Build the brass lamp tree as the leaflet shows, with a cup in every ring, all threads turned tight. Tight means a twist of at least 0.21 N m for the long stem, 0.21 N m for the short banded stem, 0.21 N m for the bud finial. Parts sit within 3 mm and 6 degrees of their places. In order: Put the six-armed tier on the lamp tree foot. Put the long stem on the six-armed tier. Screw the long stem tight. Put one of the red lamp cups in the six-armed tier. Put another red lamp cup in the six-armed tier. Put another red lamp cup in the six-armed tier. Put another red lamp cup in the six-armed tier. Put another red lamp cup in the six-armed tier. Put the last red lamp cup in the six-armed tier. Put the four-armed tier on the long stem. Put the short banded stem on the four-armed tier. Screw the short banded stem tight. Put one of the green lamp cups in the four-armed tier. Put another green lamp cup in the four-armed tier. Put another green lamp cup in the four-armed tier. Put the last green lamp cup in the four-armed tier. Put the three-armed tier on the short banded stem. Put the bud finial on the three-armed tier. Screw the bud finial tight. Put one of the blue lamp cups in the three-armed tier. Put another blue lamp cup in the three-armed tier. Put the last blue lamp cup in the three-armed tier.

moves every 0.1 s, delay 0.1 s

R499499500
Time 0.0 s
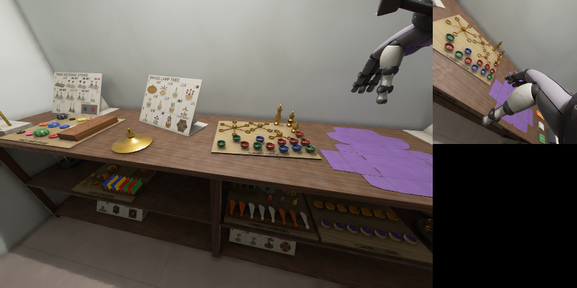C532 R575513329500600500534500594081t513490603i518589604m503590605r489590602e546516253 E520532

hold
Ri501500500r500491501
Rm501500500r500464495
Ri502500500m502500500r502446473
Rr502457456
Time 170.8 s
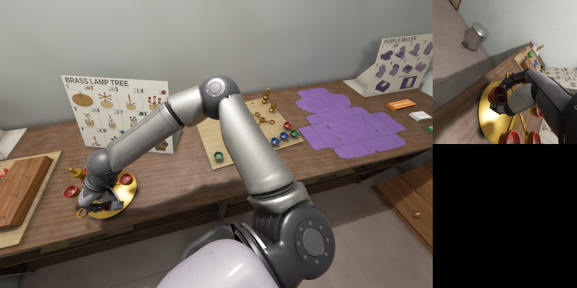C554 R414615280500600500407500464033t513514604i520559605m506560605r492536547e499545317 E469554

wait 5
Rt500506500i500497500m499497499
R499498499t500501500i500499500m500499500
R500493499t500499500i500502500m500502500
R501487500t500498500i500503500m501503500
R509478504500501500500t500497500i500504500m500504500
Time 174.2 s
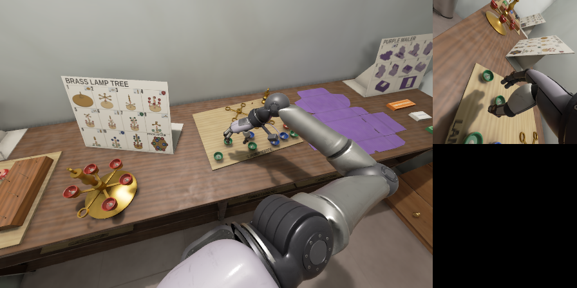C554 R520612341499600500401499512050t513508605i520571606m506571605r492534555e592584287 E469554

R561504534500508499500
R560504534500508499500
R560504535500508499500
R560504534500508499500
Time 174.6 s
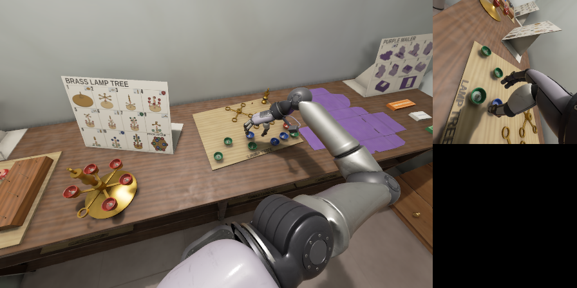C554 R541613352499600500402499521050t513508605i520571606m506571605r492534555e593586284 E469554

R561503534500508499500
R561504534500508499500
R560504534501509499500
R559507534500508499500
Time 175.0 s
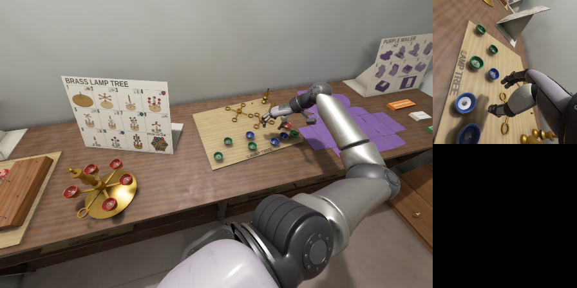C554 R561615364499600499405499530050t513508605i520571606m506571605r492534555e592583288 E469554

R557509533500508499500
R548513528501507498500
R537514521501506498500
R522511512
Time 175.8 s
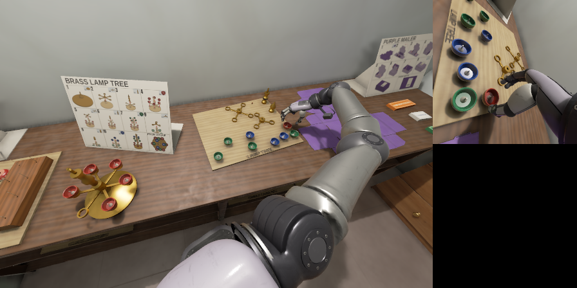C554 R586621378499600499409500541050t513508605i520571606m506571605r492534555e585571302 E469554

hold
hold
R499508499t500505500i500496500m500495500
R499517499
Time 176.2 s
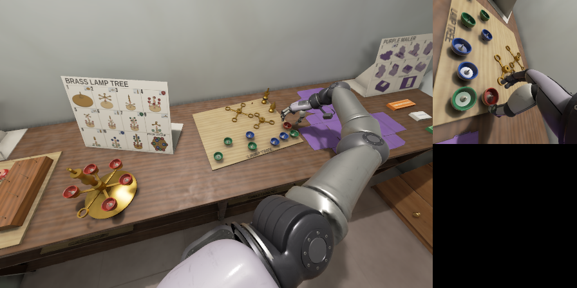C554 R586621378500600500409500541050t513508605i520571606m506571605r492534555e585571302 E469554

R499522499t500505500i500496500m500495500
R499519499t500504500i500495500m500495500
R499512499t500504500i500494500m500494500
Rt500504500i500494500m500495500
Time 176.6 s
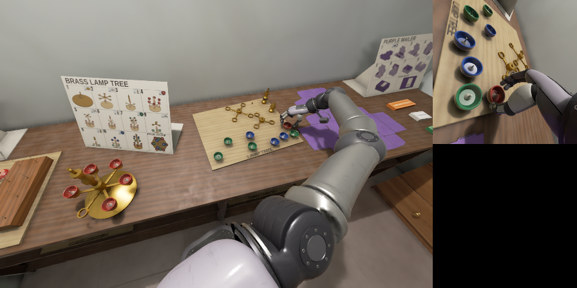C554 R586628378500600500409500541039t513513605i520566606m506565605r492534555e584571303 E469554

Rt500499500i500493500m500499500
Rt500503499i499498499m500498499
Rt500508499i499497499m500496499r500500499
Rt501512498i499497499m500496499r500500497
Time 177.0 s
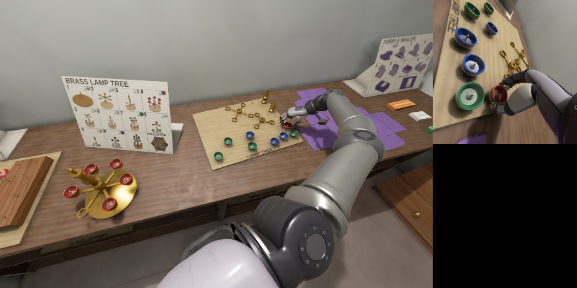C554 R586629378500600500409500541036t513513605i520561606m506562605r492534555e584571303 E469554

Rt500509499
R498498499i500496499
R498493499t500509499r500500498
R497486498m500496499r500500498
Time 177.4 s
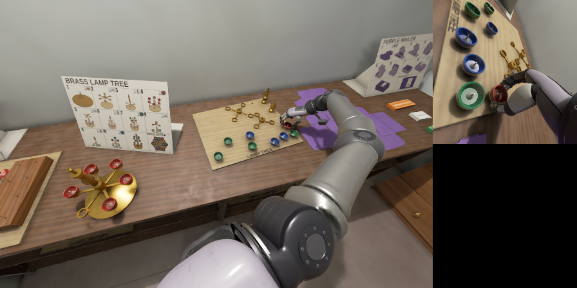C554 R586629378500600500409500541034t513515604i520561605m506562605r492534553e584571303 E469554

R490475494r500500498
R480467489i499495500m499495499r500500498
R466466482500500500500t501510499r500500498
R455470475i499495499r500501498
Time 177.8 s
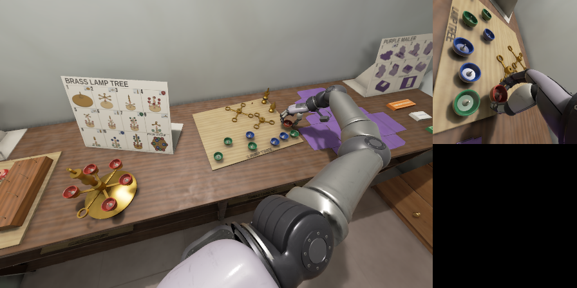C554 R583623377500600500409500541034t513515604i520561605m506562605r492534550e587574299 E469554

R447475471t501512498i499494499m500494498r500501498
R443478469
R441481468r500501499
R439483468r500501499e504514484
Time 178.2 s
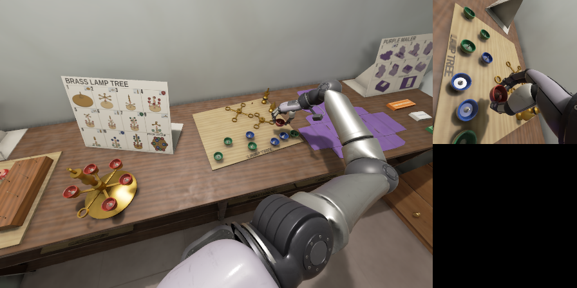C554 R567614368500600500409500541034t513515605i520561606m505561605r492535548e592583289 E469554

R439485468e502511489
R438485468e501507494
R439486467
R439486467
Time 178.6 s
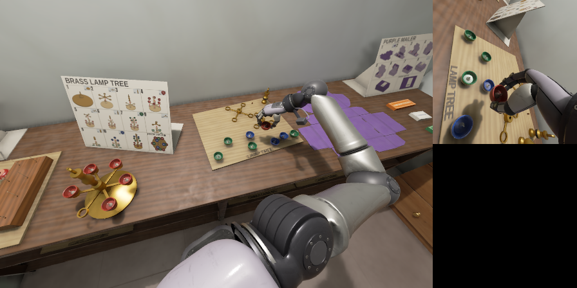C554 R547608358501600501409500542033t513515605i520561606m505561605r492536547e593586284 E469554

R439486467
R439486468
R439486468
R439485468
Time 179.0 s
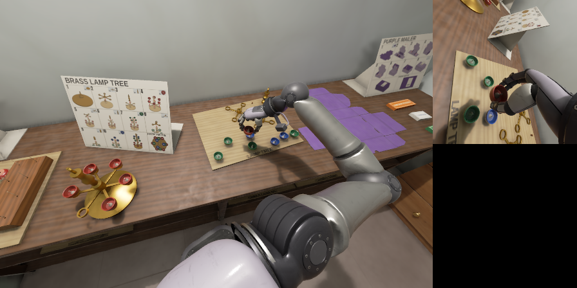C554 R527603347501600500409500542033t513515605i520561606m505561605r492536547e593584286 E469554

R440485468
R440485468
R440486468
R440486468
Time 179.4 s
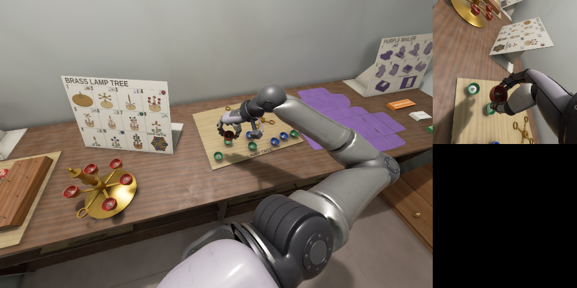C554 R506598336500600500409500541033t513515605i520561606m505561605r492536547e590576294 E469554

R440486467
R440486467
R440486467
R440485468
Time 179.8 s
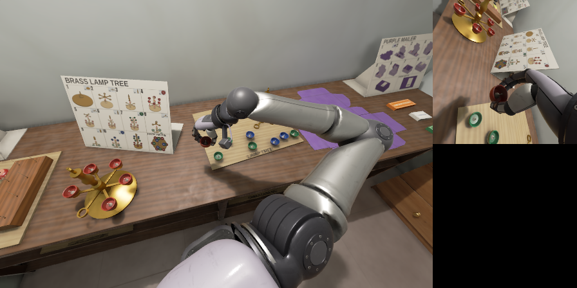C554 R486593325500600500409500541033t513515605i520561606m505561605r492536547e581562307 E469554

R440485468
R440485468
R440486467
R440485467e433462507
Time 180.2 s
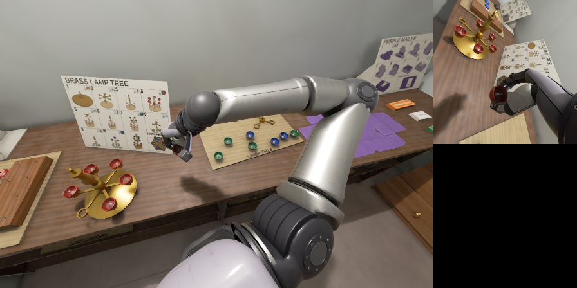C554 R466588314500600500409500541033t513515605i520561606m505561605r492536547e562543315 E469554

R440485467e432468502
R440485468e432473497
R440486468e433476491
R440486467e434480487
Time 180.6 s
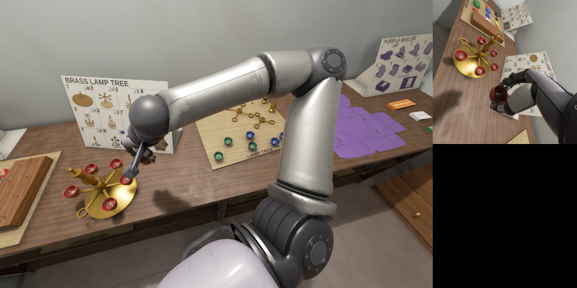C554 R446583303500600500409500541033t513515605i520561606m505561605r492536547e539531317 E469554

R440486467e436485483
R440486467e437489479
R440490467e438494476
R440496467e439500474
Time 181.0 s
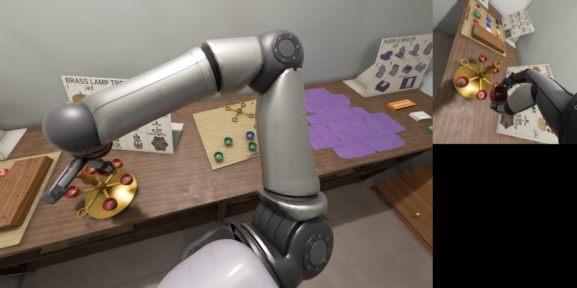C554 R426579292501600500409501541033t513515605i520561606m505561605r492536547e517525311 E469554

R442508468e441506474
R445520471e443512474
R453536475e450517477
R462548480e457522481
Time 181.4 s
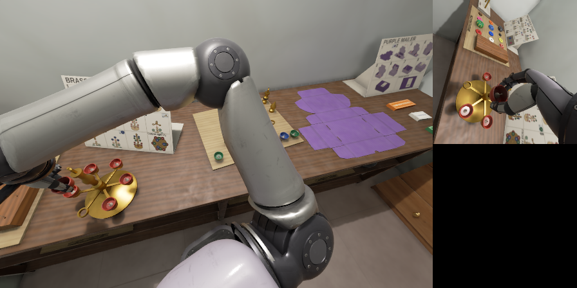C554 R406580282501600500409501541033t513515605i520561606m505561605r492536547e496526302 E469554

R473558486e465525487
R483562491e472525492
R491557496e479522495
R496547498e485517497
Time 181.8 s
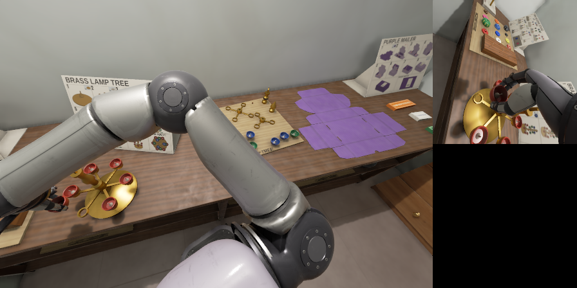C554 R395598276500600500409500541033t513515605i520561606m505561605r492536547e483534297 E469554

R499530499e491511499
hold
Rt500512498m500495499
R501501500
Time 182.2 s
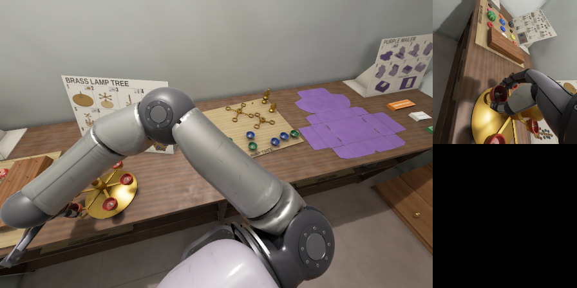C554 R394611275500600500409500541033t513515605i520561606m505561605r492536547e479539296 E469554

hold
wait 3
R501499500
hold
hold
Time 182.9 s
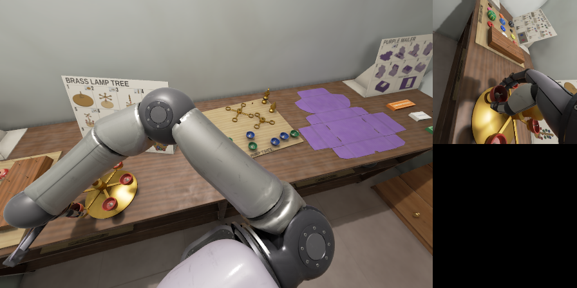C554 R394611275500600500409500541034t512515605i520561606m505562606r492536547e479539296 E469554

R500499500
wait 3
R500503499
R500507499
R500510500
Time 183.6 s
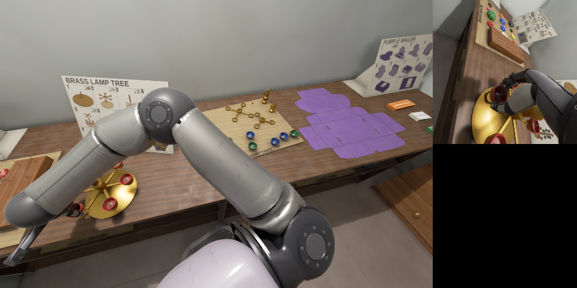C554 R394612275500600500409500541034t512515605i520561606m505562606r492536547e479539296 E469554

R500510500
R501508500
R501506499
hold
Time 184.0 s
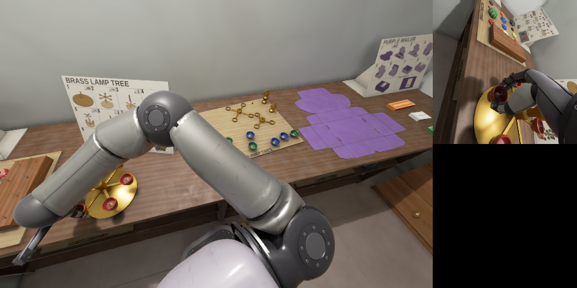C554 R394615276500600500409500541034t512515605i520561606m505562606r492536547e478540296 E469554

hold
R500500500
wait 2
R500499500t500506499i500497499m500497499
R500498500t500501500i500500501m500499500
R500493500t500499500i500502500m500502500
R500485499t500497500i500503500m500503500
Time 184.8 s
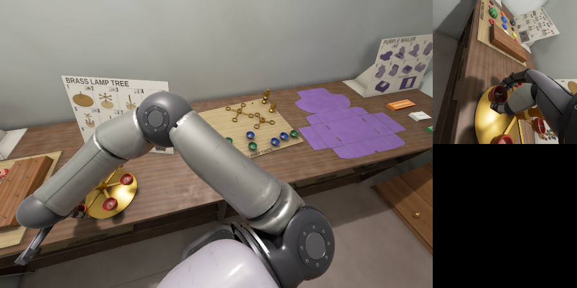C554 R394616276500600500409500541035t512514605i520562606m505562606r492536547e478541296 E469554

R501470499t500496500i500504500m500504500e507490501
R501456500t500493500i500508500m500508500r500499502e512485502
R504443503t500495500m500506500r500499504e516481503
R507436506500501500500t500503500i500498500m500498500r500499504e520478504
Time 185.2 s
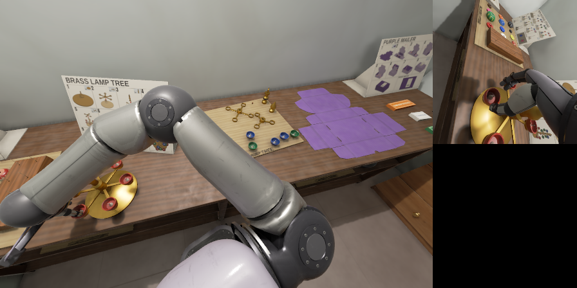C554 R394607276500600500409500541044t512510605i520567606m505567606r492536547e480537296 E469554

R513434511r500499505e524478506
R519436517i500496500r500499504e528478509
R527444525500501499500i500498499r500499504e535481515
R535454533500502499500e541484519
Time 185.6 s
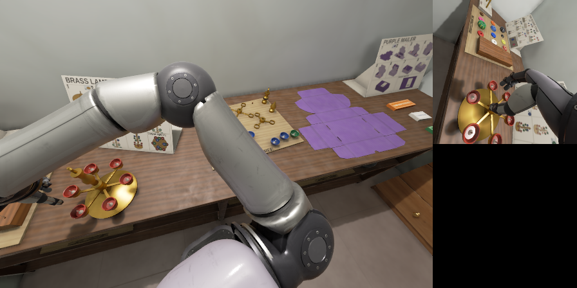C554 R398585279500600500409500542041t512512605i520566606m505565606r492534553e488530299 E469554

R542469540500503500500e547489524
R547483544500503500500e551495527
R549496546500503500500e553501527
R550506547500503499500e553506526
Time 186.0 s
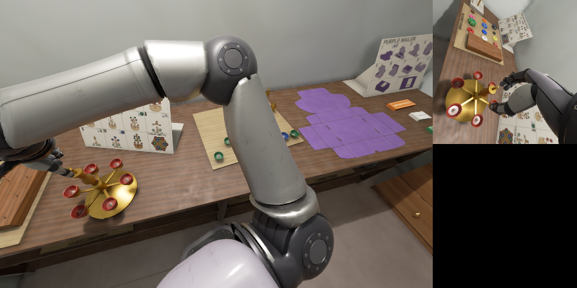C554 R410573292499600500411499545039t512513605i520564605m505565606r492534555e504525306 E469554

R549511547500503499500e553510523
R549513547500503499500e553513521
R549514546500503499500e553516517
R549514546500504499500e553519514
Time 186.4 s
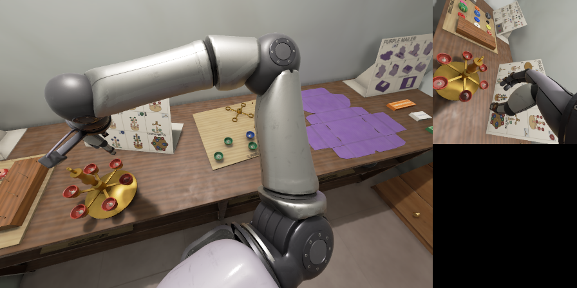C554 R427576308500600500412500548039t512513605i520564605m505565606r492534555e522528315 E469554

R549514546e552521511
R549513546500503500500e551523508
R549513546500503500500e549524504
R549513546500504500500e547525501
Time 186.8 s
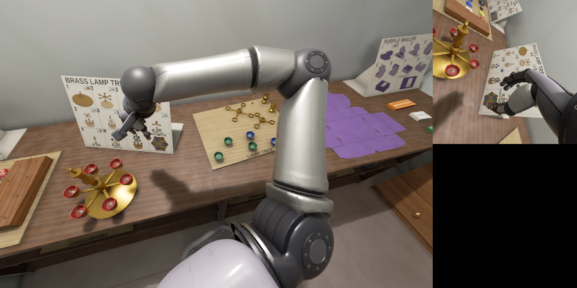C554 R444581324500600500414500551039t512513605i520564605m505565606r492534555e540535319 E469554

R549514546500504499500e544526498
R548514546
R548514547501503499500
R548513547501503500500
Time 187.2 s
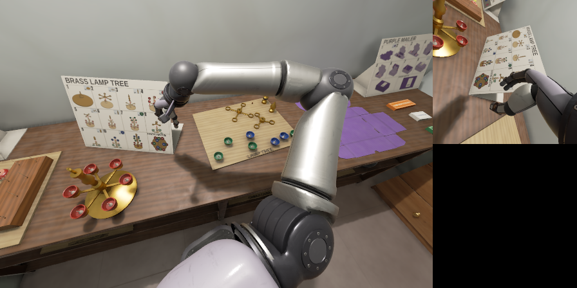C554 R461585341500600500416500554039t512513605i520564605m505565606r492534555e555544319 E469554

R549513546500503500500
R549513546500503500500
R549513546500504499500
R549513547
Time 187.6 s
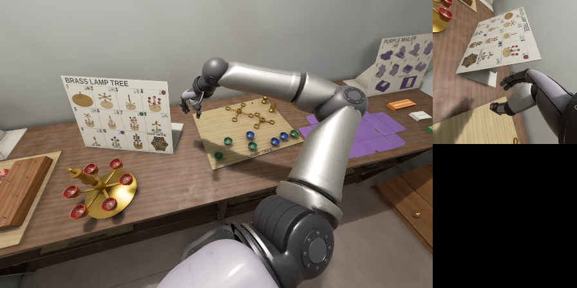C554 R477590357499600500418500557039t512513605i520564605m505565606r492534555e566551316 E469554

R549513547501503499500e514518495
R549513546501503500500
R549513546501504500500
R549513546500504500500
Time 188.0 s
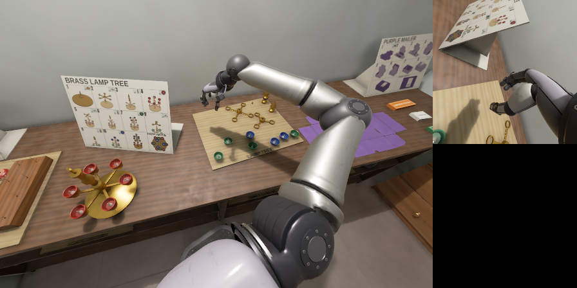C554 R494595373500600500420500560039t512513605i520564605m505565606r492534555e571557314 E469554

R548515546500504499500
R548517546
R547521545501503500500
R545526544501503500500
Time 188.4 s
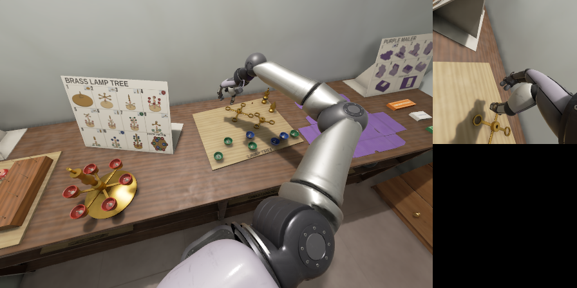C554 R511600389500600499423500563039t512513605i520564605m505565606r492534555e571559315 E469554

R541534540501503500500
R536541534501503499500
R525544524
R515540514
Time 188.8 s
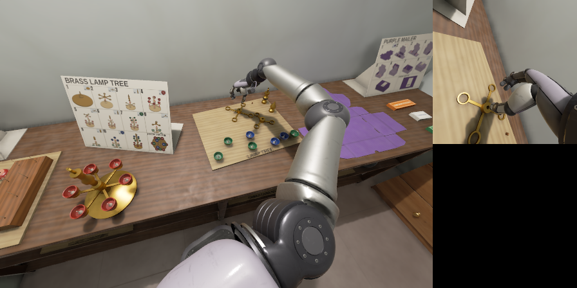C554 R525611404500600499425500566039t512513605i520564605m505565606r492534555e565563319 E469554

R507527506
R502513501
hold
hold
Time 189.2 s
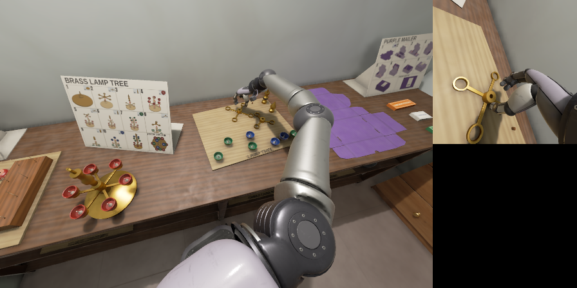C554 R529622407500600500425500566039t512513605i520564605m505565606r492534555e561567322 E469554

hold
R500499499
hold
R500500499500503500500
R499502499500508500500
R499507499500511500500t501505499i500495500m500494499e507502496
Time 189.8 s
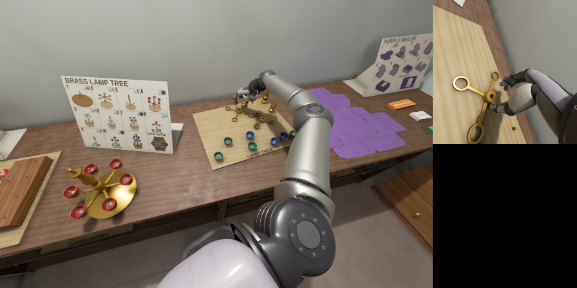C554 R529622407500600500426500567039t512513605i520564605m505565606r492534555e561567322 E469554

R499514499500512500500t501505499
R499518499500509500500t500505500i500495500m500494500
R499519499t500504500i500496500m500495500
R499514499i500496500m500495500
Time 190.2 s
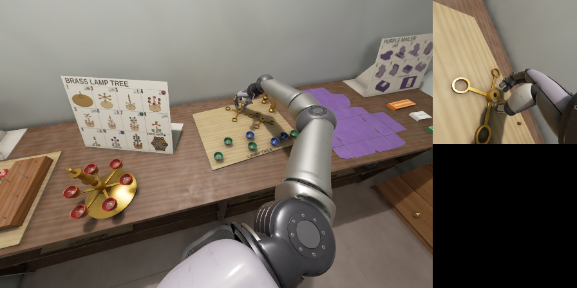C554 R529627407500600500435500576030t513517604i520560605m505559605r492534555e563568321 E469554

Rt500504500i500496500m500495500
Ri500495500m501500500
Rt500499500i499500500m500499500
Rt500506499i499498499m500496498r500500499
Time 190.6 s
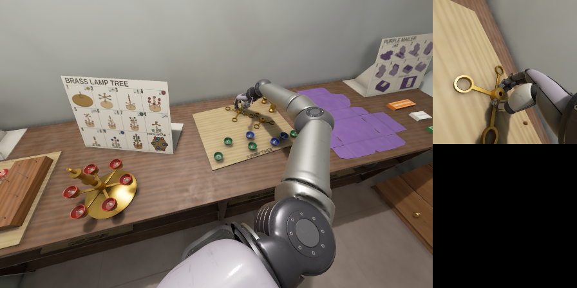C554 R529630408500600500436500577024t513520604i520556606m506556606r492534555e563569321 E469554

Rt501512497i499495498m499492497r500500497
Rm500494498
Ri500495499m500493498
R500495499r500500498
R500489499i499495499r500500498
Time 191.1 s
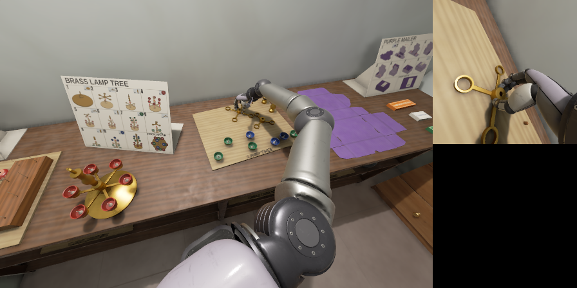C554 R529630407500600500436500577021t513521604i520555605m505555605r492534553e563569321 E469554

R497479495r500500498
R492468487500499500500t500512497i499494498r500500498
R484462475500497500500t501514496i499493498m499492497r500500498
R476463462500495500500t501516496m499491497r500501498
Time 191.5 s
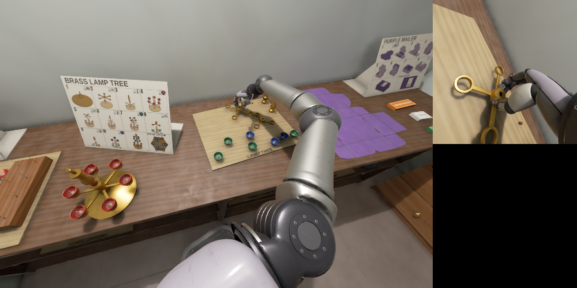C554 R528624405500600500436500576021t513521604i520555605m505555605r492534550e565566319 E469554

R469468452500493500500r500501498
R465473447500493500500i499493498
R464476445500492500500m500491496r500501499
R463478444500492500500
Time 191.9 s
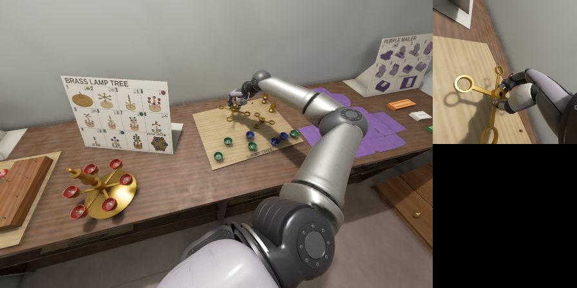C554 R518613390500600500430500572021t513522604i520555605m504555606r492535548e574563313 E469554

R463478443500492500500
R463479443499492500500
R463479443499492500500
R463479444499492500500e504502497
